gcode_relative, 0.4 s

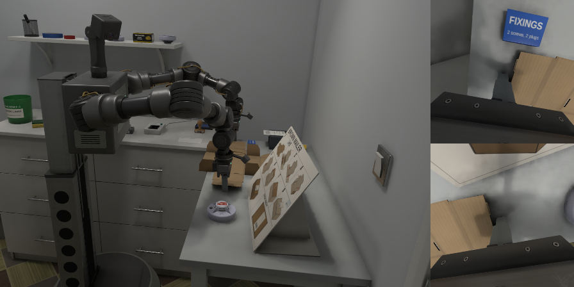R 560 -242 14, 7 -2 -100, -19 -98 0, 0. L 668 318 14, 7 -1 -100, -19 -98 0, 0. Base. Camera 415 -1416 628, 8 94 -34, 100 -7 4

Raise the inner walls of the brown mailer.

T1 G91 G1 X3.6 Y10.2 Z0.7 A8.0 B-1.2 C0.0 S0.4
T2 G91 G1 X-0.8 Y-7.5 Z0.7 A-7.8 B1.5 C-0.2 S0.5
